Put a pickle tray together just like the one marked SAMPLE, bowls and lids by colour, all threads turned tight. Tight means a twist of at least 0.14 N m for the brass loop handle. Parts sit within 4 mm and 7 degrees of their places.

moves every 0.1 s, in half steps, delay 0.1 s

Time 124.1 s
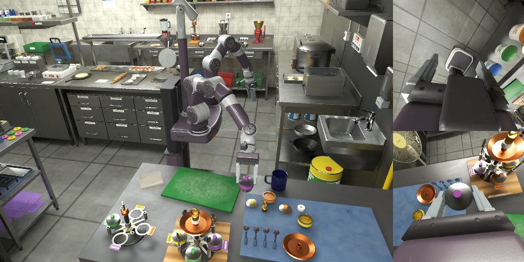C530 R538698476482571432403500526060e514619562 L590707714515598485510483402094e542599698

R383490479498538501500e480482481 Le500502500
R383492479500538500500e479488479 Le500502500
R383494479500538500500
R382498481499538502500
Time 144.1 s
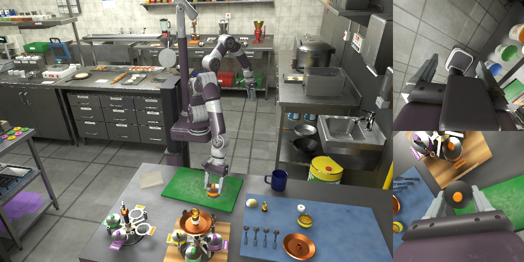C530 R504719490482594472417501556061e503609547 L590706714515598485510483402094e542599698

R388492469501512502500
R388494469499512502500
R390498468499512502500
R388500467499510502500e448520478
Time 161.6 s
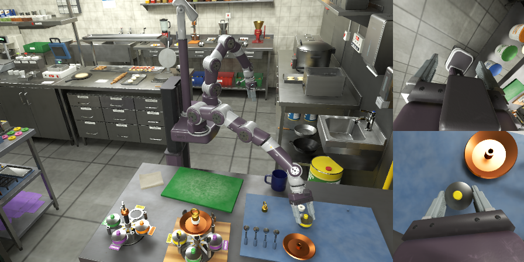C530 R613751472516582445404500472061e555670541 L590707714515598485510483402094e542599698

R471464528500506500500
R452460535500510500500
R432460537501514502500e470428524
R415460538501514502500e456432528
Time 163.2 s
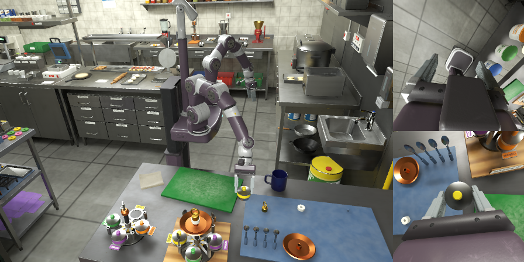C530 R539725493487582444403501524061e516626562 L590707714515598485510483402094e542599698

R389482514501538502500
R391484514501538502500
R395488513501538502500
R397488512501538502500
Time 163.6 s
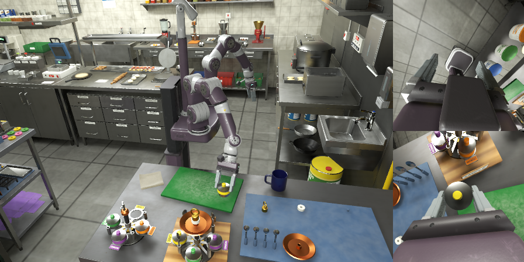C530 R516722496472582450413500549061e509620563 L590707714515598485510483402094e542599698

R401488511501538502500
R403490510501538502500
R405492510501538502500
R406492507498538501500
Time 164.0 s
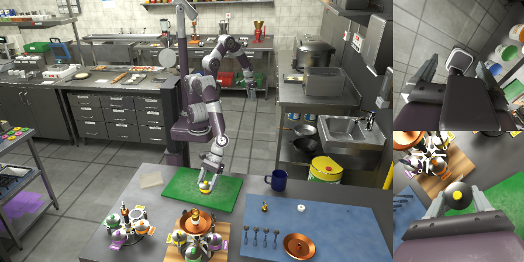C530 R495721499460582460429500571061e503618562 L590706714515598485510483402094e542599698

R404494508498538501500
R406496507501536502500
R406496507501536502500
R404498506501538502500
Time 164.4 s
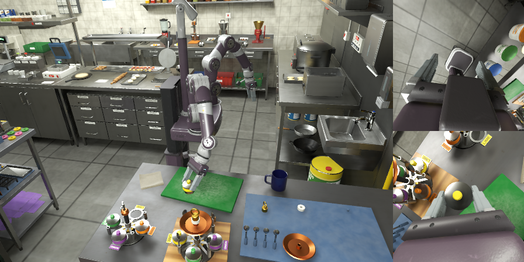C530 R475720501451582472451500587061e497618559 L590706714515598485510483402094e542599698

R401500504501538502500
R399504503501536502500
R396508502499534502500
R395514498499532502500
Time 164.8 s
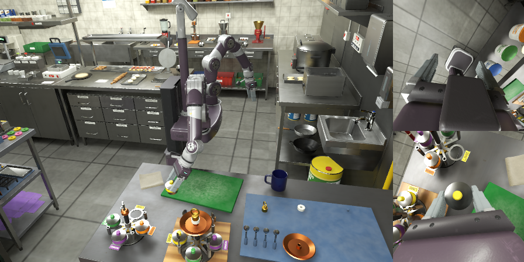C530 R454721502445583487476499597060e489621553 L590706714515598485510483402094e542599698

R396520494499530502500
R398530489499526502500
R407540482499522502500
R426548476498516501500
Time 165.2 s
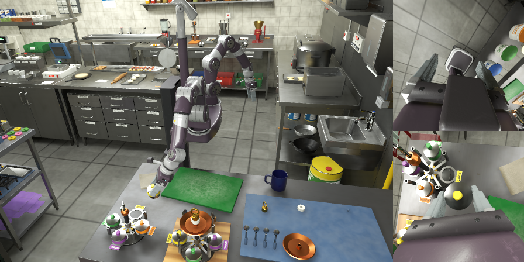C530 R432727500443582499497499600060e478629543 L590706714515598485510483402094e542599698

R448552474498512501500
R470544478499510502500
R487534483499506502500
R497518490
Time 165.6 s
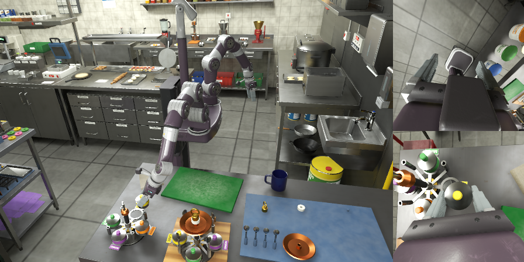C530 R422738495443582504507499600060e472640536 L590706714515598485510483402094e542599698

hold
hold
R501496502500502500500
hold
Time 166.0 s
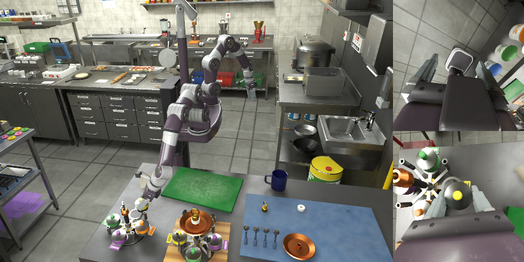C530 R422739494443582504507500600060e472641535 L590706714515598485510483402094e542599698

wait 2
R501498502
hold
R502498501
hold
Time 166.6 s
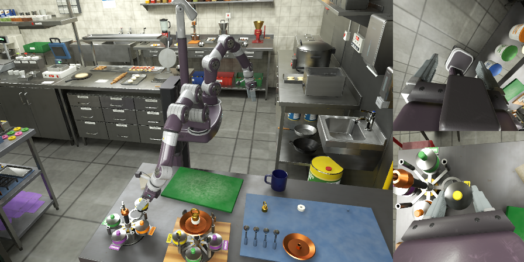C530 R422739494443582504507500600060e472641535 L590706714515598485510483402094e542599698

hold
hold
R491498497
R481498491
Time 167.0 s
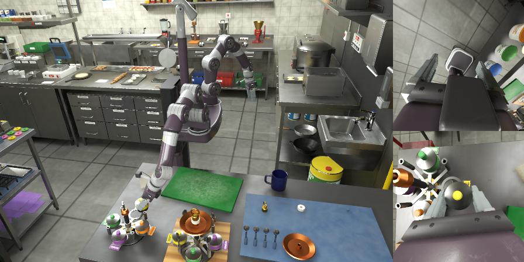C530 R421739494443582505507500600060e472641535 L590706714515598485510483402094e542599698

R475500487
R472502483
R475504487
R483504491
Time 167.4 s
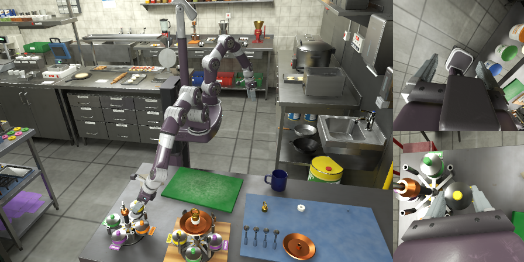C530 R416741491443582505508499600060e468644533 L590706714515598485510483402094e542599698

R490502495
R495502497
R498506499
R500510500
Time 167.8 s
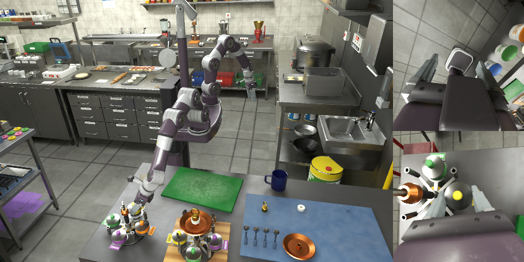C530 R414742489443582505508500600060e467646532 L590706714515598485510483402094e542599698

R502514501
R502516501
R501514502
R501512502
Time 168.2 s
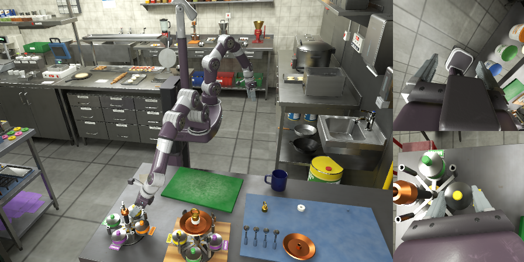C530 R414746489443582505508500600060e467649531 L590706714515598485510483402094e542599698

R501508502
R501504502500500500511
hold
hold
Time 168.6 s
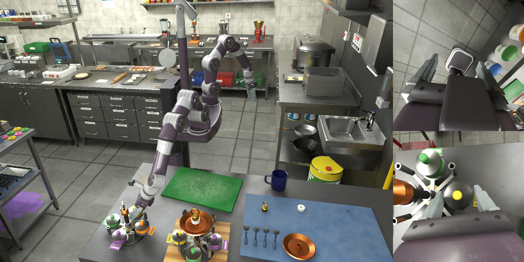C530 R414747489443582505508500600071e467650531 L590706714515598485510483402094e542599698

hold
hold
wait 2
R506488500
R513474500
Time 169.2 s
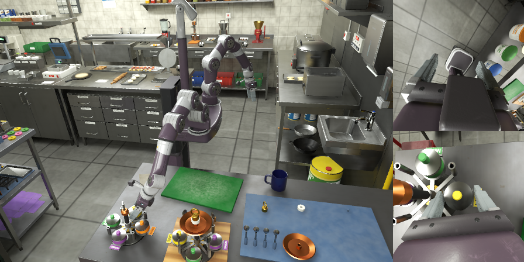C530 R414747489443582505508500600071e467650531 L590706714515598485510483402094e542599698

R521462500498500499500
R530452497497500497488
R547444490494502495500
R562438486492504494500
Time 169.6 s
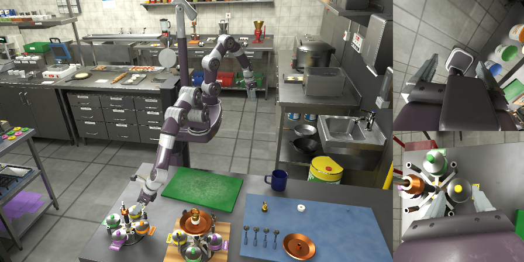C530 R421737488444583502508502600059e471641533 L590706714515598485510483402094e542599698

R578438481491504490500
R587440476490504488500
R594444474489506484500
R596450473489508483500
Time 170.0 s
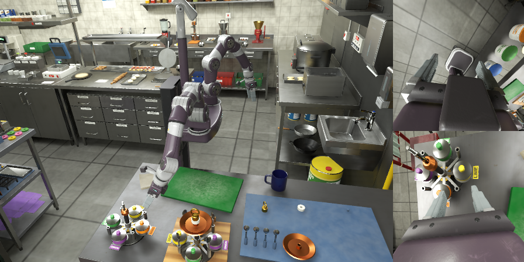C530 R439724483451587497511510599059e480630536 L590706714515598485510483402094e542599698

R600454470489508483500
R602460470490508480500
R603462469489510478500
R603466469489512476500
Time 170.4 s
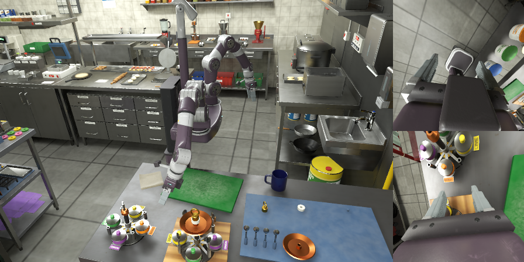C530 R460716476462592492519516597059e488623537 L590706714515598485510483402094e542599698

R605468469491512476500e530492502
R607472468491512476500e528492496
R607476468492512473500e529492491
R609478467494512473500e526488484 Le505498503
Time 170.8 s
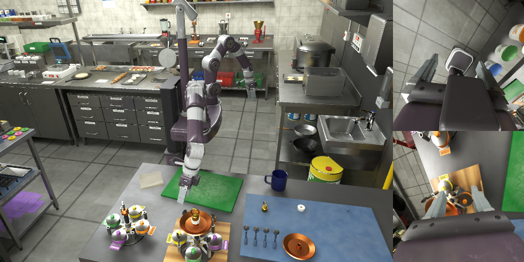C530 R483710469477597488531519593059e495621537 L590706714515598485510483402094e542599698

R609484467494512473500e527494479 Le500504500
R609488467494512473500e528502481 Le498504499
R609494467496510472500
R612498469498510471500
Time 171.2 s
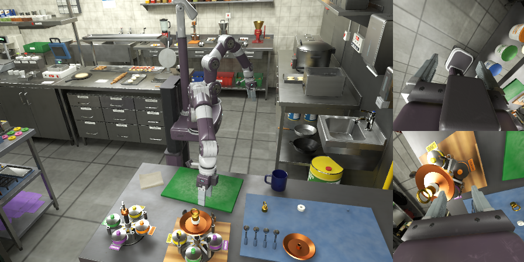C530 R506707462494599486542515589059e501621532 L590706714515598485510483402094e542599698

R612506469498508473500
R609516467499508475500
R603532469499508475500
R594548472499506475500
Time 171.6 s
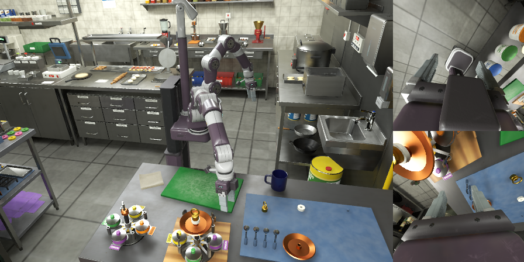C530 R529711454510598486550507586059e508630526 L590706714515598485510483402094e542599698

R571558479498506480500
R544562487499508484500
R524554495500508487500
R510540499500506492500
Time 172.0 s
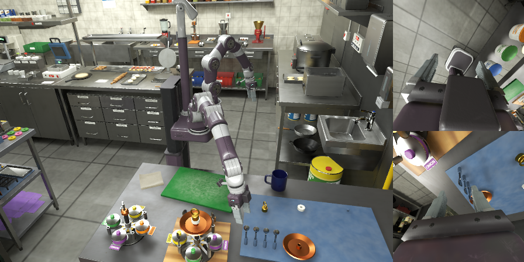C530 R540724451521597485555501583059e511640521 L590706714515598485510483402094e542599698

R502520499
R501506502
hold
R499498502499500498500
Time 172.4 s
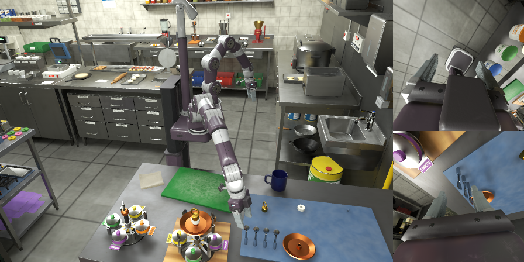C530 R541727451522596485556500583059e511642520 L590706714515598485510483402094e542599698

hold
hold
hold
hold
R506510500498500501471 Le493508496
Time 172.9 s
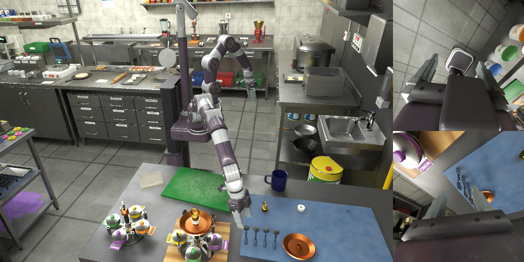C530 R541727451523596485556500583059e511642520 L590706714515598485510483402094e542599698

R511524497
R511534497500500500500
R508536498
R504532499
